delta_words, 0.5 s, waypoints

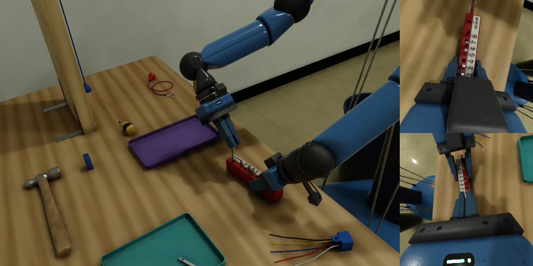R 39 600 765, 40 76 -51, -78 0 -62, 5. L 105 680 694, -41 74 52, 78 0 62, 39. Camera 708, -5 59 80, 100 8 0

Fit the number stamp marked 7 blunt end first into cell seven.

R right 17 up 32 near 20 tipaway 0 open 1 L right 0 close 11
